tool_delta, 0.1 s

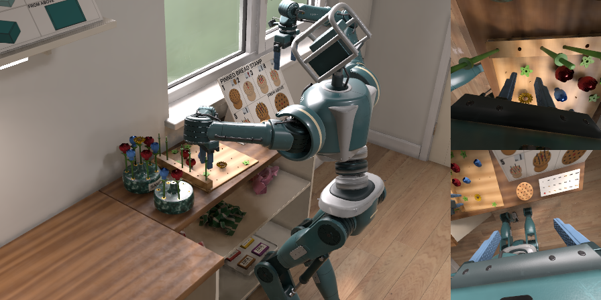R 243 838 2074, 0 100 0, 61 0 80, 110. L -58 1161 1845, 0 100 1, -54 -1 84, 37. Base. Camera 1229, 1 51 86, 100 -1 0

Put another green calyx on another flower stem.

R500500500 L501500506 B500500500
